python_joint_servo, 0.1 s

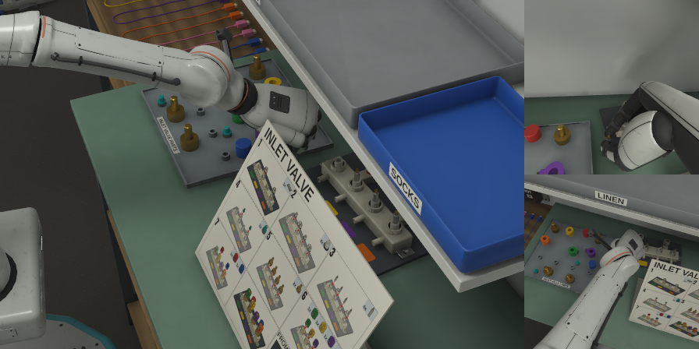R joints 0 8 106 13 26 5, 711 77 98, 16 41 -90, 94 -33 2, 0, tips 22 52 175, 23 79 178, 9 64 90, -14 60 80, -31 60 72. Torso joints 320. Base. Camera 407 -1131 1130, 14 72 -68, 98 -22 -3
arm.servo_j([0.005, 0.136, 1.858, 0.233, 0.454, 0.095])
arm.gripper.move(0.000)
arm.move_thumb(0.022, 0.052, 0.175)
arm.move_index(0.023, 0.079, 0.178)
arm.move_middle(0.009, 0.064, 0.090)
arm.move_ring(-0.014, 0.060, 0.080)
arm.move_little(-0.031, 0.060, 0.072)
torso.move(0.320)
base.move(0.000, 0.000, 0.000)

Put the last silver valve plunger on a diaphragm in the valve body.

arm.servo_j([-0.024, 0.162, 1.827, -0.129, 0.424, 0.558])
arm.move_thumb(0.022, 0.059, 0.173)
arm.move_index(0.024, 0.071, 0.175)
arm.move_middle(0.009, 0.063, 0.090)
